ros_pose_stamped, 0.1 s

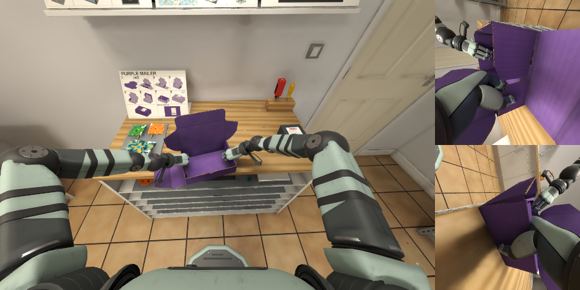R 580 -64 869, 41 14 -90, -29 96 1, 9, tips 12 29 103, 17 50 104, 3 50 104, -10 50 101. L 546 178 894, 60 16 -79, -17 98 7, 0, tips 12 -34 104, 17 -44 105, 2 -43 104, -10 -41 102. Base. Head 0 50. Camera 122 -1 1523, 64 0 -76, 0 -100 0
right_pose: {position: {x: 0.5797, y: -0.0644, z: 0.8686}, orientation: {x: -0.140, y: 0.965, z: 0.039, w: 0.219}}
right_gripper: {position: 0.0086}
right_thumb: {thumb_x: 0.0122, thumb_y: 0.0287, thumb_z: 0.1031}
right_index: {index_x: 0.0169, index_y: 0.0498, index_z: 0.1045}
right_middle: {middle_x: 0.0034, middle_y: 0.0500, middle_z: 0.1042}
right_ring: {ring_x: -0.0103, ring_y: 0.0499, ring_z: 0.1015}
left_pose: {position: {x: 0.5464, y: 0.1784, z: 0.8940}, orientation: {x: -0.067, y: 0.943, z: 0.061, w: 0.321}}
left_gripper: {position: 0.0000}
left_thumb: {thumb_x: 0.0118, thumb_y: -0.0342, thumb_z: 0.1039}
left_index: {index_x: 0.0168, index_y: -0.0439, index_z: 0.1048}
left_middle: {middle_x: 0.0017, middle_y: -0.0425, middle_z: 0.1040}
left_ring: {ring_x: -0.0098, ring_y: -0.0412, ring_z: 0.1023}
base: {forward: 0.0000, left: 0.0000, turn_left: 0.000}
head: {pan: 0.002, tilt: 0.874}

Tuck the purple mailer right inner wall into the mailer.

right_pose: {position: {x: 0.5788, y: -0.0668, z: 0.8509}, orientation: {x: -0.140, y: 0.966, z: 0.036, w: 0.212}}
right_gripper: {position: 0.0000}
right_thumb: {thumb_x: 0.0144, thumb_y: 0.0433, thumb_z: 0.0980}
right_index: {index_x: 0.0171, index_y: 0.0424, index_z: 0.1020}
right_middle: {middle_x: 0.0040, middle_y: 0.0467, middle_z: 0.1032}
right_ring: {ring_x: -0.0102, ring_y: 0.0492, ring_z: 0.1012}
left_pose: {position: {x: 0.5466, y: 0.1823, z: 0.8827}, orientation: {x: -0.068, y: 0.945, z: 0.065, w: 0.312}}
left_thumb: {thumb_x: 0.0181, thumb_y: -0.0663, thumb_z: 0.0834}
left_index: {index_x: 0.0162, index_y: -0.0240, index_z: 0.0939}
left_middle: {middle_x: 0.0046, middle_y: -0.0329, middle_z: 0.0996}
left_ring: {ring_x: -0.0097, ring_y: -0.0362, ring_z: 0.0998}
base: {forward: -0.0001, left: 0.0000, turn_left: 0.000}
head: {pan: 0.005, tilt: 0.873}
